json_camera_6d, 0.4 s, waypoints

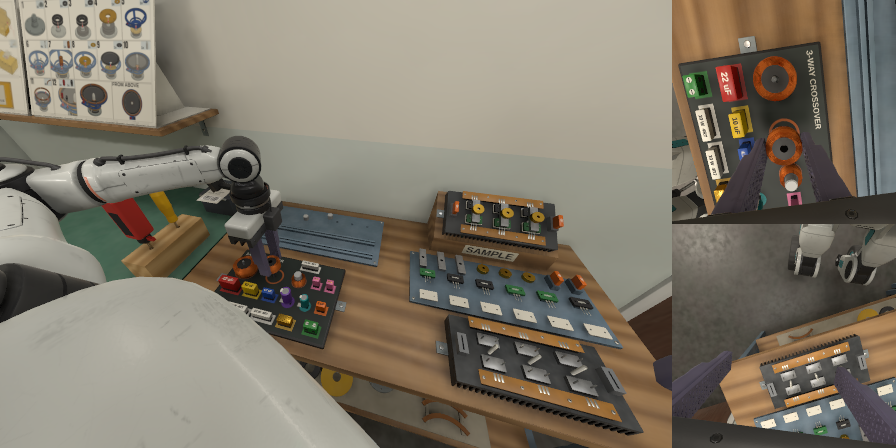R 364 166 171, 0 77 64, -75 -42 50, 128. L -156 91 535, 0 77 64, 26 -62 74, 42. Base. Head 41 40. Camera 472, 0 -77 -64
{"right": {"position": [0.364, 0.166, 0.171], "rotation": [-0.659, 0.483, -0.577, -0.752, -0.424, 0.504], "gripper": 0.128}, "left": {"position": [-0.156, 0.091, 0.535], "rotation": [-0.967, -0.164, 0.195, 0.255, -0.622, 0.740], "gripper": 0.042}, "base": [0.000, 0.000, 0.000], "head": [0.717, 0.697]}

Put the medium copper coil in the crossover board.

{"right": {"position": [0.364, 0.166, 0.171], "rotation": [-0.659, 0.484, -0.576, -0.752, -0.424, 0.504], "gripper": 0.128}, "left": {"position": [-0.156, 0.094, 0.538], "rotation": [-0.967, -0.165, 0.195, 0.256, -0.622, 0.740], "gripper": 0.032}, "base": [0.000, 0.000, 0.000], "head": [0.717, 0.697]}
